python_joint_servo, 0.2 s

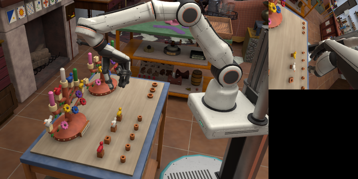R joints 4 33 72 -57 140 86, 574 -32 258, -5 35 -94, -87 -48 -13, 35, tips 21 38 176, 34 94 178, 9 95 178, -14 57 94, -30 55 84. Torso joints 531. Base. Camera 668 1028 879, -14 -84 -52, -99 15 3
arm.servo_j([0.064, 0.575, 1.260, -0.986, 2.439, 1.506])
arm.gripper.move(0.035)
arm.move_thumb(0.021, 0.038, 0.176)
arm.move_index(0.034, 0.094, 0.178)
arm.move_middle(0.009, 0.095, 0.178)
arm.move_ring(-0.014, 0.057, 0.094)
arm.move_little(-0.030, 0.055, 0.084)
torso.move(0.531)
base.move(0.000, 0.000, 0.000)

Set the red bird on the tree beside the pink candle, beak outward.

arm.servo_j([0.041, 0.657, 1.233, -0.765, 2.387, 1.793])
arm.move_middle(0.009, 0.094, 0.178)
arm.move_little(-0.031, 0.056, 0.084)
